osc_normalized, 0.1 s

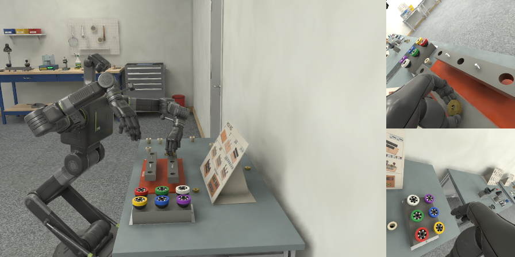R 474 -431 321, 0 1 -100, 88 -47 -1, 96, tips 15 -12 123, 21 106 124, 4 106 125, -13 107 122, -28 104 102. L 494 10 95, 0 1 -100, 6 100 1, 27, tips 15 -25 124, 24 -67 125, 6 -66 125, -10 -43 56, -22 -42 51. Base. Camera 1093 -1653 706, -27 93 -26, 96 28 -1

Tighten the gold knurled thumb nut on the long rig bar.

[-0.003, 0.002, 0.002, 0.000, 0.000, 0.000, -1.00, 0.000, 0.000, 0.000, 0.000, 0.000, 0.000, 0.000, 0.000, 0.000, 0.000, 0.000, 0.000, 0.000, 0.000, 0.000, -0.005, -0.001, 0.004, -0.009, -0.011, 0.241, 0.36, -0.002, 0.009, -0.001, 0.000, -0.010, 0.000, 0.000, 0.000, 0.000, 0.000, 0.000, 0.000, 0.000, 0.000, 0.000, 0.000, 0.000, 0.000]
